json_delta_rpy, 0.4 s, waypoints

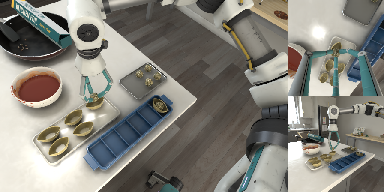R 553 18 79, 0 0 -100, -97 23 0, 22, tips 0 -17 199, 15 9 199, -15 8 199. Base. Camera 235 261 656, 27 -51 -81, -77 -62 14

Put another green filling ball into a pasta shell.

{"arm": {"position": {"x": 0.4, "y": -1.4, "z": -29.0}, "rotation": {"roll": -0.4, "pitch": -0.2, "yaw": -0.5}, "grip": 0.04, "thumb": {"thumb_x": 0.0, "thumb_y": 4.1, "thumb_z": -1.5}, "index": {"index_x": -5.9, "index_y": -3.8, "index_z": -2.3}, "middle": {"middle_x": 6.2, "middle_y": -3.8, "middle_z": -2.3}}, "base": {"forward": 0.0, "left": -0.1, "turn_left": 0.0}}
